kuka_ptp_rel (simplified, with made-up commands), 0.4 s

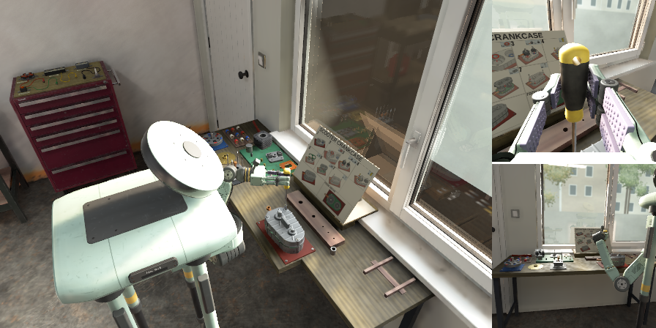R joints -102 38 44 126 72 72 29, 601 216 268, 84 -55 -3, -55 -84 0, 32. Torso joints 589. Base. Camera -6 -764 1209, 32 73 -60, 90 -43 -4

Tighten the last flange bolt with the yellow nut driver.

PTP_REL {A1 -0.14, A2 -0.50, A3 0.19, A4 0.00, A5 0.16, A6 0.22, A7 0.38}
GRIP(1.2)
